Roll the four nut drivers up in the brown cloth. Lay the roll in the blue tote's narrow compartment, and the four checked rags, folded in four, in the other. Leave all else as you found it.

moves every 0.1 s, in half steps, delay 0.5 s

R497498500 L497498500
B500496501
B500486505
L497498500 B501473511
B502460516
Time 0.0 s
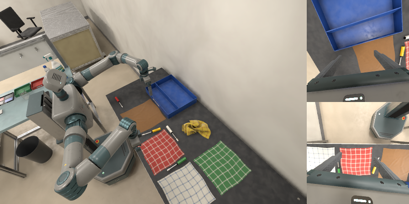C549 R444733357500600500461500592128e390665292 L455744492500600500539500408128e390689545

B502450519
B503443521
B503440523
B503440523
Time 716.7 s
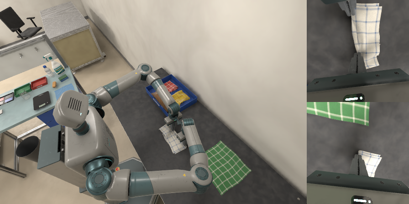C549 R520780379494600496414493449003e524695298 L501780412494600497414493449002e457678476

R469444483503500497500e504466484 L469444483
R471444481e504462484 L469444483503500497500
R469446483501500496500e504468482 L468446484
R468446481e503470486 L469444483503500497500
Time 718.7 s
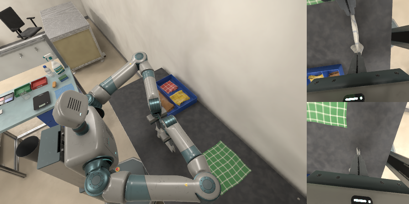C549 R497747365500600500414500449003e527676286 L477747398500600500414500449002e455655476

hold
hold
hold
hold
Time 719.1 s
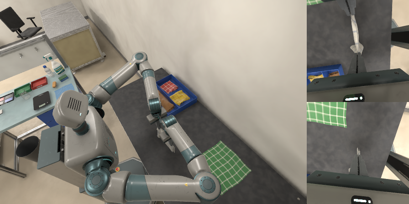C549 R497747365500600500414500449003e527676286 L477747398500600500414500449002e455655476

hold
hold
hold
hold
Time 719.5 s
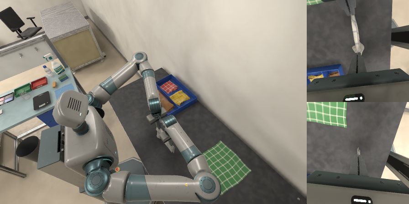C549 R497747365500600500414500449003e527676286 L478747398500600500414500449002e455655476

hold
hold
hold
hold
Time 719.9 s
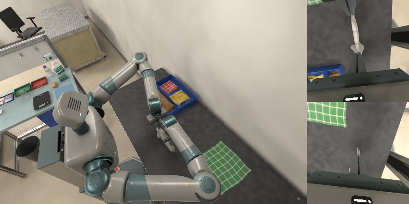C549 R497747365500600500414500449003e527676286 L478747398500600500414500449002e455655476

hold
hold
hold
hold
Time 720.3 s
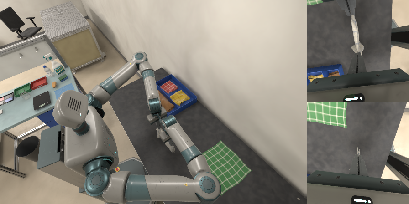C549 R497747365500600500414500449003e527676286 L478747398500600500414500449002e455655476

hold
hold
hold
hold
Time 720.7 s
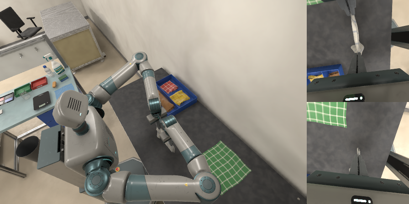C549 R497747365500600500414500449003e527676286 L478747398500600500414500449002e455655476

hold
hold
hold
R500488497496500496500 L500496497496500496500
R501476496489500491500 L501494496490500493500
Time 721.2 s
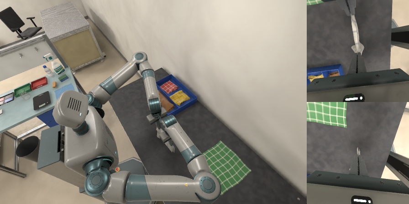C549 R497747365500600500414500449003e527676286 L478747398500600500414500449002e455655476

R504460496479500487500 L504490493480500488500
R504448496473500484500 L509490492473500484500
R504442496469500483500e495430581 L510488490469500483500e441528563
R506440494468500481500e489414583 L511490489468500481500e438532560
R507440496466500480500e482400587 L511488486468500481500e437536556
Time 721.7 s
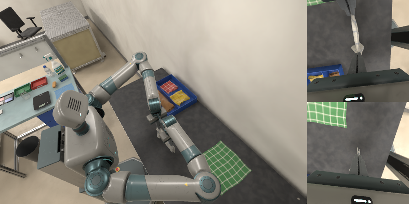C549 R497746365501600498414500449003e527675287 L478747398502600498414500449002e454656477

R507442496466500480500e472394589 L510490485468500481500e439544554
R504444499466500480500e465394590 L510492485468500481500e436546552
R501446501468500481500e456398593 L511492486466500480500
R500448503468500481500e451406593 L511492486466500480500
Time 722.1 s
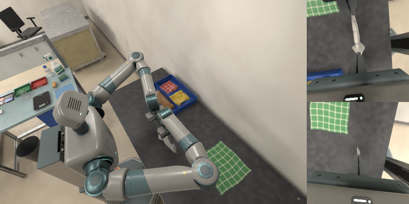C549 R499737364511598482414500449003e526663300 L480745396511598482414500449002e445660486

R499450504468500481500e445414590 L511492486469500480500
R499458504473500484500e450432577 L509494486473500484500
R499468504479500487500e458452560 L506494489479500487500
R500480500e476474535 L503496492
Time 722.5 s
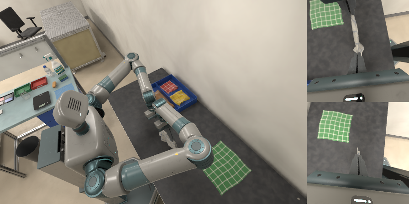C549 R500727364522590463414500449003e520645315 L482744394522591463414500449002e435667495

Re488490517 L503498494
hold
hold
hold
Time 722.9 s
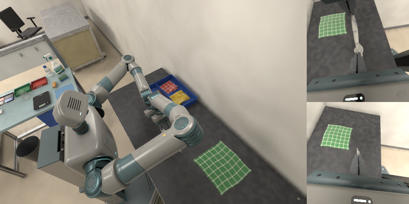C549 R500720365530580449414500449003e511632329 L484743392530580449414500449002e425674500

hold
hold
hold
hold
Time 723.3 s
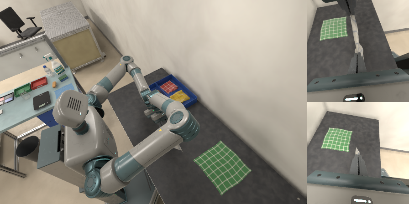C549 R500719365531579447414500449003e510630331 L484743392532579447414500449002e424676501

hold
hold
hold
R497498497
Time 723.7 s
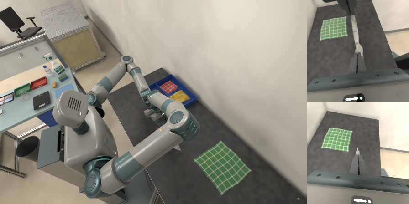C549 R500719366531579447414500449003e510630331 L484743392532579447414500449002e424676501

R500498500 L500498500
R510500507e490486507 L510498507
R525500517e484480513 L524500519
R543502530503500500500e490490513 L541500536504500501500
R557504542507500501500e501508507 L552500547506500503500
R566508547508500503500e510522504 L560500553507500504500
R570512546510500504500e511528503 L563502553510500504500
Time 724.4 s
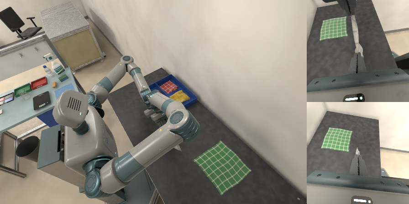C549 R500719366531579447414500449003e510630331 L484743392532579447414500449002e424675501

R569514545513500504500e514532503 L562502554511500506500
R567518543513500504500e516534499 L560502553514500506500
R565520540514498506500e516534499 L559500552515500507500
R562522537514498506500 L556502546515500507500
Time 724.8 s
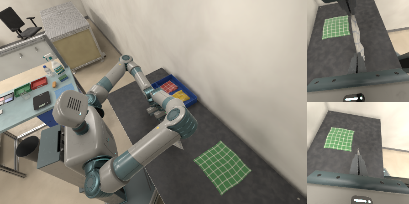C549 R507720372530580448414500449003e509629333 L491743399531580448414500449002e423673501

R555522533514498506500 L549504539514500509500
R549524527514500506500 L542506534513498507500
R542526523514500506500 L538508530513498507500
R539528520515500507500 L536510529515500507500
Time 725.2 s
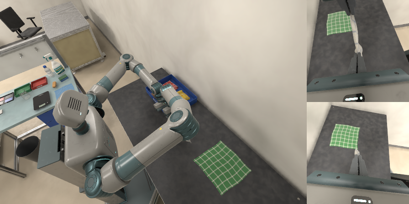C549 R519723380527584453414499450003e511635333 L502743408527584453414500449002e427670499

R538532519515500507500 L535512527515500507500
R539536517515500507500e521554485 L534514526517500509500
R534540515517500509500e521552482 L529516524517500509500
R528544512517500509500e520550478 L524518521518500507500
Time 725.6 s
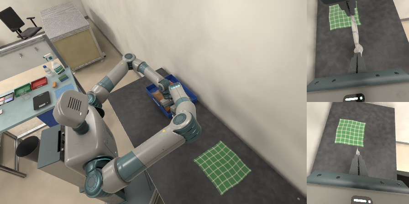C549 R529728387522589461414499450003e513640332 L512745416523589461414499449002e432668496

R521544504518500507500e519538471 L514520514518500507500
R510544499520498506500 L504520507520500506500
R503540492518498504500 L497518500518500504500
R496538487516500504500 L494516494517498503500
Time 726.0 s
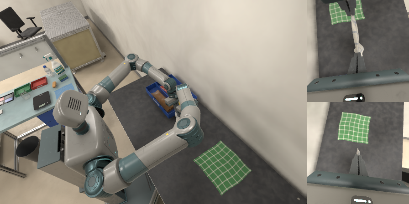C549 R535733390518593468414499450003e517648330 L517747421518593468414499449002e439667492

R493536484514500503500 L493518490514498503500
R493532484514500503500 L492518489514500503500
R492532483513500502500 L492518486514500503500
R493528482513500502500 L490514484513500502500e526490475
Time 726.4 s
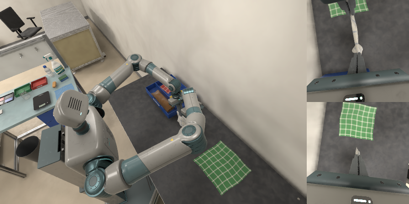C549 R539741392514597478414500449003e520653324 L520751424514596477414501449002e444666488

R493518487 L492510489
hold
hold
hold
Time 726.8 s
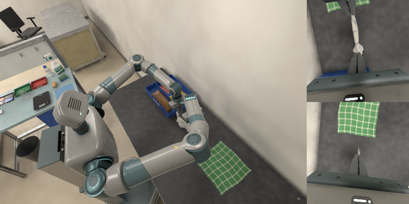C549 R538747390512598486414503449003e523657316 L519754422512598486414503449002e448665484

hold
hold
hold
hold
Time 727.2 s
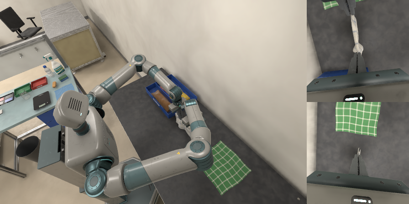C549 R537750388511599491414505449003e524659313 L518756420512599490414505449002e450664482

R496510493504500499500e503506492 L494504494506500500500
R492522486507500499500e506512477 L492510489508500500500
R488532479511500497500e509518463 L487518481513500499500
R488534476514500497500e509520455 L486520477514500497500
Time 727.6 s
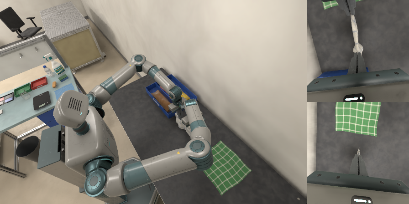C549 R537750388511599490414505449003e524659313 L518756421511599490414505449002e450664482

R483534474514498497500 L482522476514500495500
R481532474514498495500 L479520476514498495500
R476532473514498495500 L475520474511498494500
R475532474513498493500 L475520474513498496500
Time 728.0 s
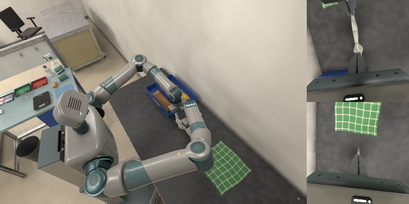C549 R536754386512599494414507449003e525660310 L517758419511599494414507449002e452663481

R475532471511498494500 L473522473511500494500
R473530473510500496500 L473522473511500494500
R473530473510500496500 L473524473511500494500
R475530474509500494500 L475524474510498493500
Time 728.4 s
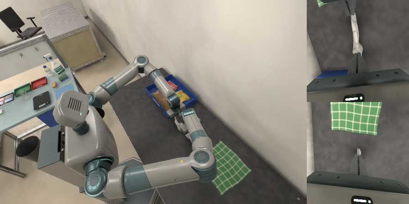C549 R534760382514599502415513450003e526663301 L514762415514599502415513449002e456663477

R475530474509498492500 L476524476510498493500
R476528476509500492500 L476524476507500493500
R478526477507500490500 L476526476506500492500
R478526477506500492500 L476528479504500490500
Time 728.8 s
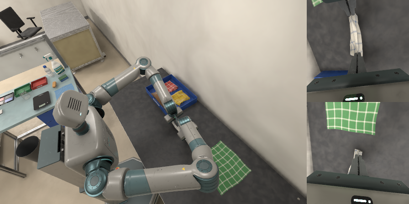C549 R530765378517598509415519450003e527666294 L510766411517598508415519450002e460665472

R478528477504500490500e500522486 L478528477506500489500
R479526476504500490500 L478528477506500489500
R479526479503500489500 L478528477506500489500
R480524477504500490500 L480526480504500490500
